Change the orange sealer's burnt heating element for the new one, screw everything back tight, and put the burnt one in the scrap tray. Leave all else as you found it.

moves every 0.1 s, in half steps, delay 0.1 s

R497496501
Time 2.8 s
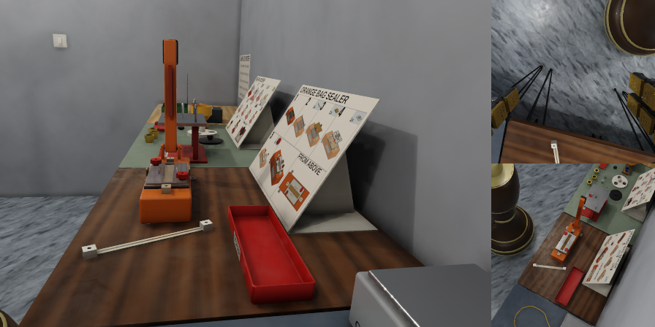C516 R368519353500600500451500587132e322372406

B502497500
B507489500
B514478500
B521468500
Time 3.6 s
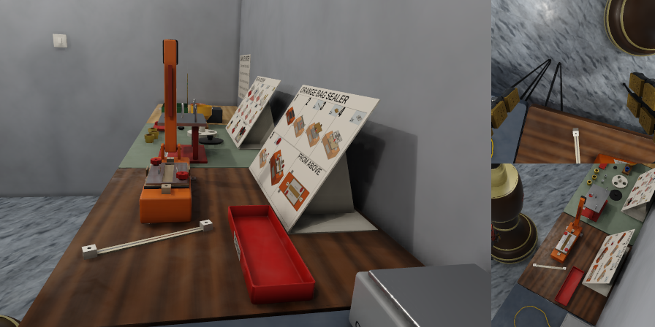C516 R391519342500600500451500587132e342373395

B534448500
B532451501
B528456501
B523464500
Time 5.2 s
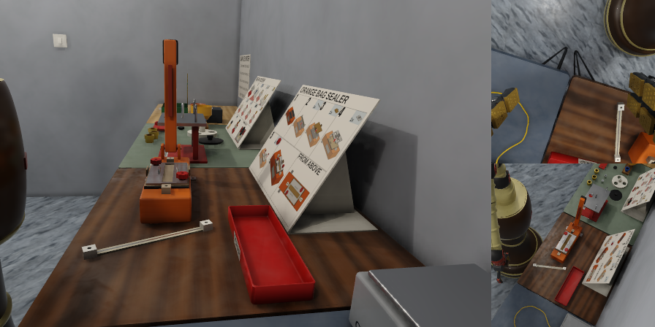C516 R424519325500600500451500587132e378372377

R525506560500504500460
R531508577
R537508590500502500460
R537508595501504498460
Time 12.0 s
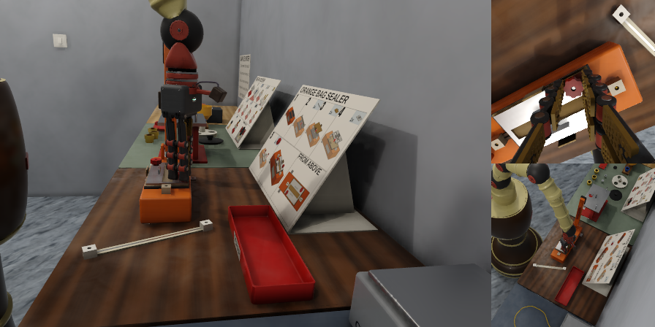C516 R470550424500600500478500403023e415391422

hold
hold
R496496500500502500514
R496496500500502500508
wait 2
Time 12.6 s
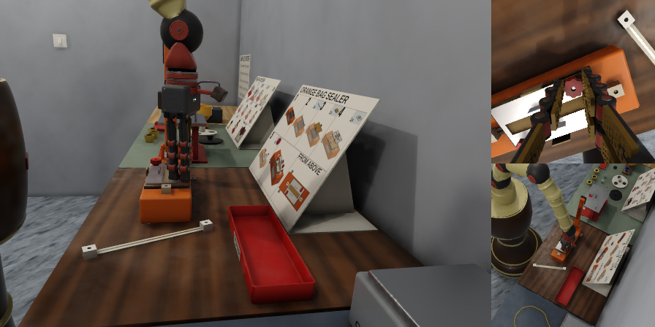C516 R470550424500600500479500402023e415391422

hold
R498496499500500500500
R500496500500506500500
R499496502500544500500
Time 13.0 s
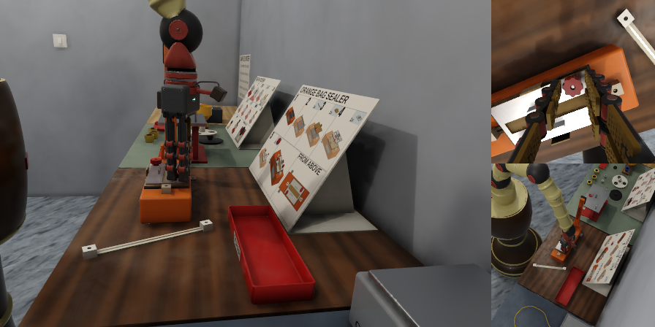C516 R470550424500600500478500403032e415391422

R497496501500582500500
R497496501500600500500
R497496501498602499500
R498496499498602499500
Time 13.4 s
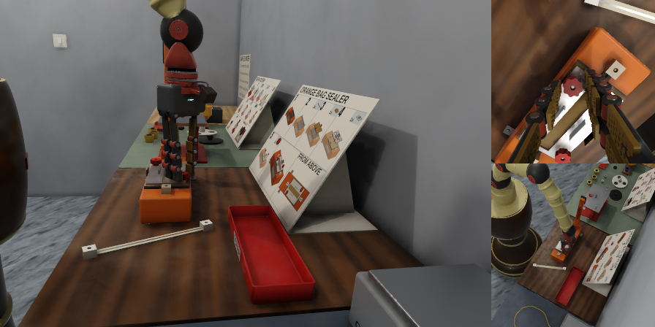C516 R470549424500600500421500439031e415391423

R497498501500602500500
R497498501500604500500
R497496501500604500500
R497496501500602500500
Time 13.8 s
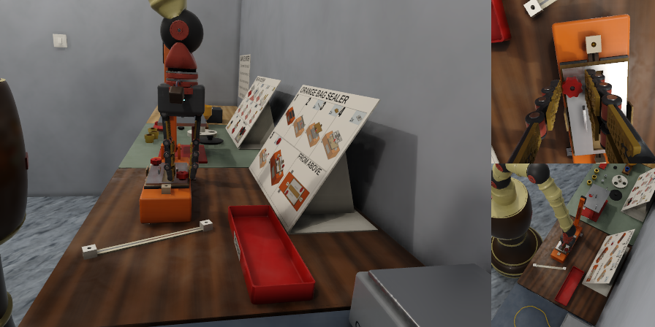C516 R470550424500600500401500512031e415391423

R498496499500602500500
R498496499500602500500
R497496501500602500500
R497498501500602500500
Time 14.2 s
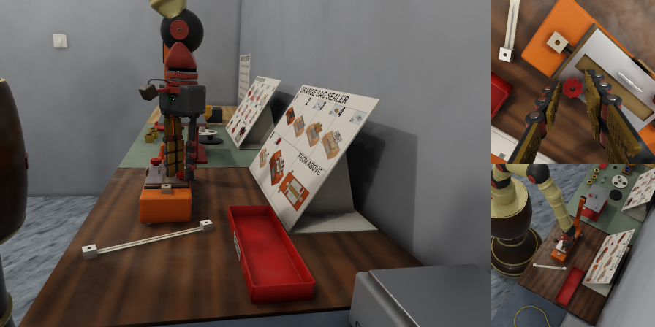C516 R470549424500600500429500571031e415391422

R497498501498604499500
R497496501498604499500
R497496501500602500500
R496496499500602500500
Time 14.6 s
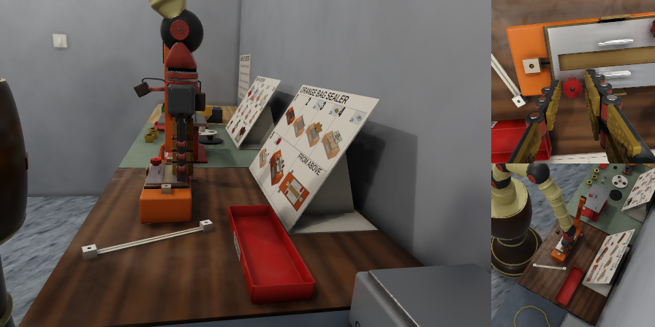C516 R470550424500600500509500600031e415391423

R496496499500602500500
R497496501500602500500
R497498501500604500500
R497498501500604500500
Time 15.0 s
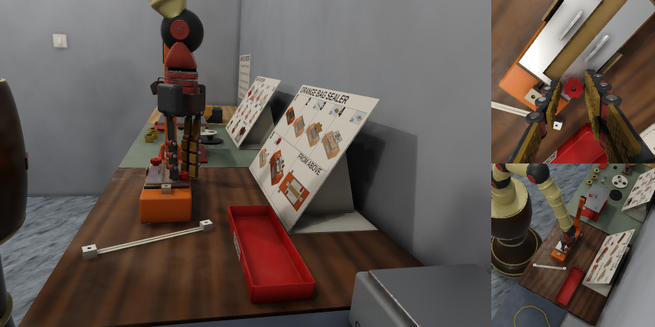C516 R470549424500600500569500572031e415391422

R497496501500602500500
R497496501498602499500
R497496501498602499500
R497496501501602498500
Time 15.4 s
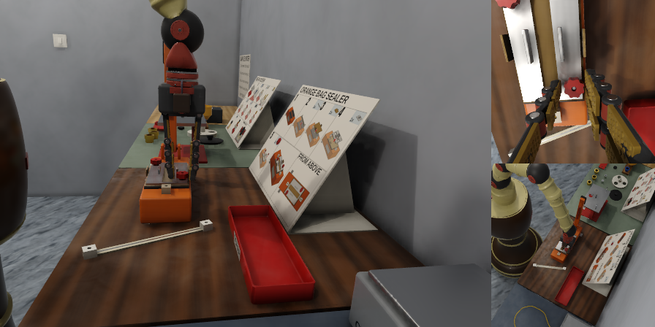C516 R470550424500600500600500494031e415391423

R498496499501604498500
R498496499500604500500
R497498501500602500500
R497498501498602499500
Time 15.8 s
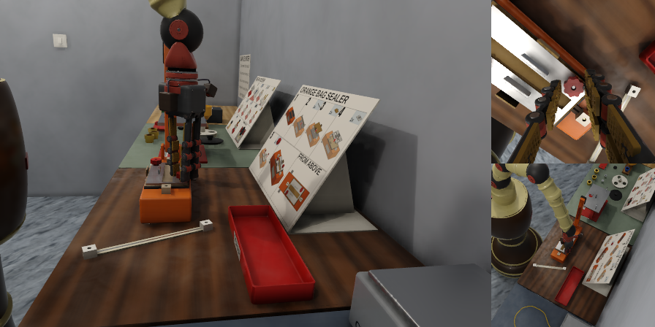C516 R470549424500600500574500432031e415391422

R497496501498596499500
R497496501500560500500
hold
hold
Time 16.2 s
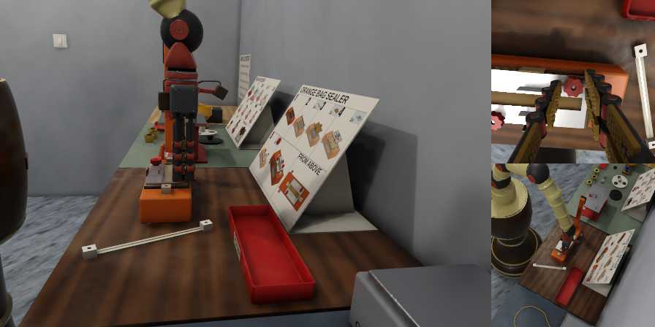C516 R470550424500600500527500404031e415391422

R497496501500500500486
R497496501
hold
hold
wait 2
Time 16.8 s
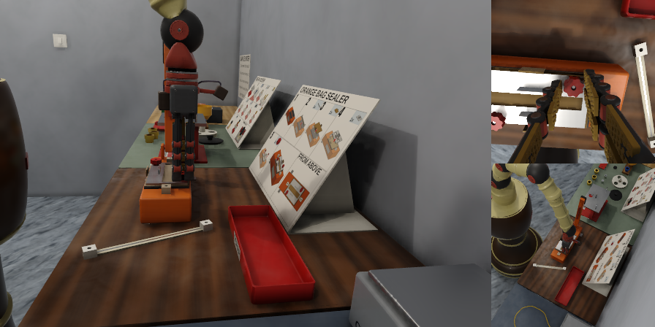C516 R470550424500600500527500404025e415391422

hold
hold
R497496501500492500500
R497496501500456500500
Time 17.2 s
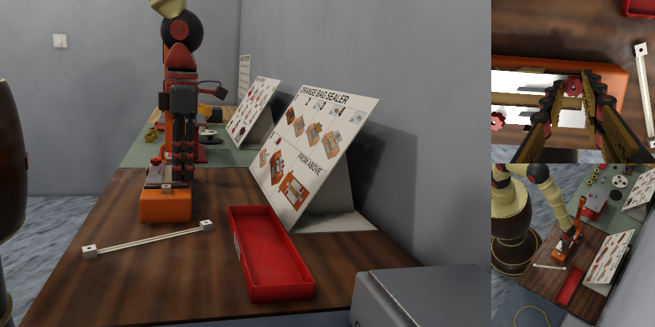C516 R470550424500600500527500404024e415391422

R497496501500418500500
R497496501501402498500
R497496501501398498500
R497496501500398500500
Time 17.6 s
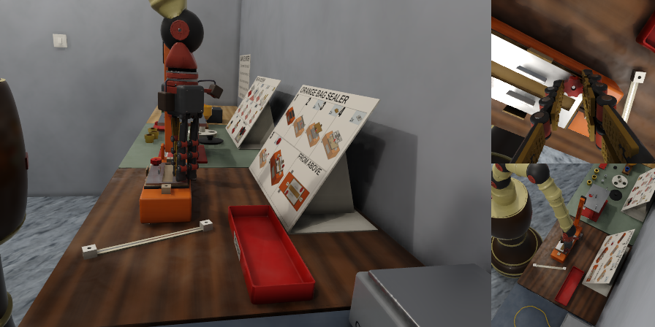C516 R470550424500600500577500436024e415391422

R497496501500398500500
R497496501500396500500
R497496501502396501500
R497496503502398501500
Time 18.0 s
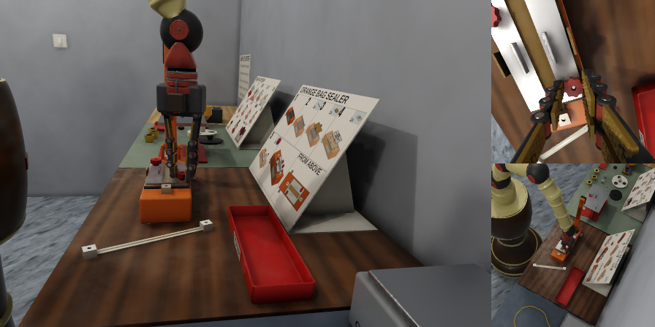C516 R470550424500600500600500508023e415391422

R497496503500398500500
R497496503500396500500
R497496503500396500500
R497496503502398501500
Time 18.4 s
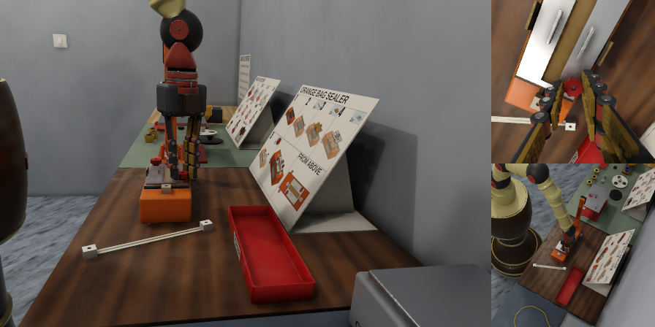C516 R470550424501600500573500569023e415391423

R497496503501398503500
R495496502500398500500
R495496502500398500500
R495496502500396500500
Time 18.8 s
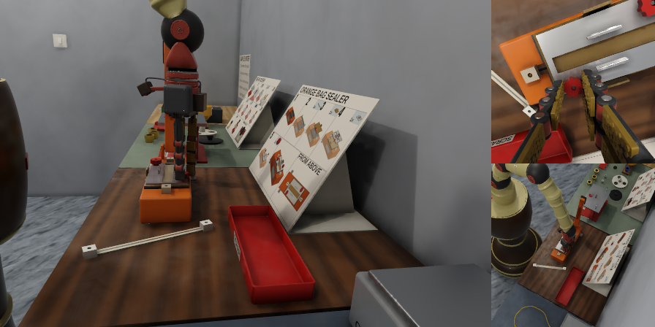C516 R470549424500600500505500600023e415391422

R495496502499396502500
R495496502499398502500
R495496502499398502500
R495496502500396500500
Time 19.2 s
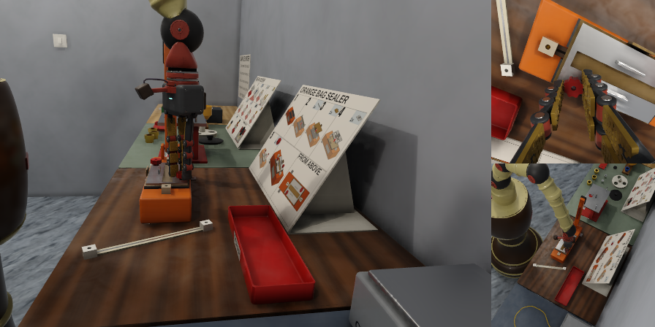C516 R470549424500600500427501568023e415391423

R493496501502396501500
R493496501500398500500
R494496500499398502500
R496496500499398502500
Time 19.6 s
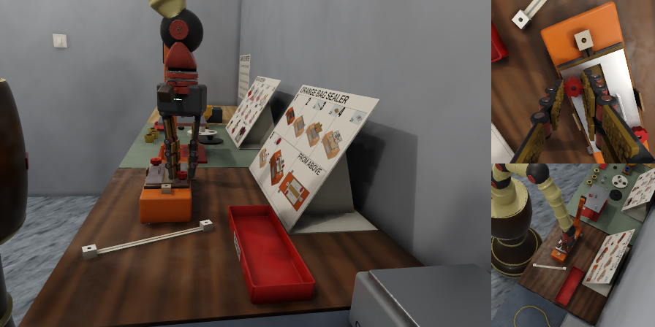C516 R470549424501600500400501497023e415391423

R496496500500398500500
R496496500500396500500
R496496500500396500500
R496496500500398500500
